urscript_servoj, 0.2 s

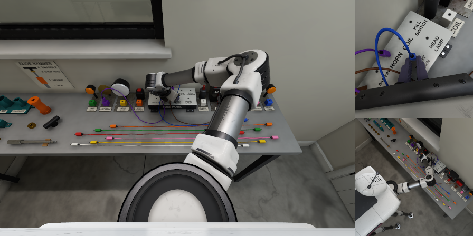R joints 35 103 -117 107 -118 78 -56, 795 8 859, 41 -41 -82, -70 -71 0, 13. Torso joints 668. Base. Head 0 55. Camera 243 0 1448, 57 0 -82, 0 -100 0
servoj([0.6192, 1.7933, -2.0341, 1.8667, -2.0539, 1.3634, -0.9817])
rq_move(226)
set_torso([0.668])
set_base([0.000, 0.000, 0.0000])
set_head([0.0001, 0.9591])

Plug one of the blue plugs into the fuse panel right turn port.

servoj([0.6202, 1.7958, -2.0315, 1.8687, -2.0523, 1.3657, -0.9822])
rq_move(200)
set_base([0.000, 0.000, 0.0001])
set_head([-0.0021, 0.9586])
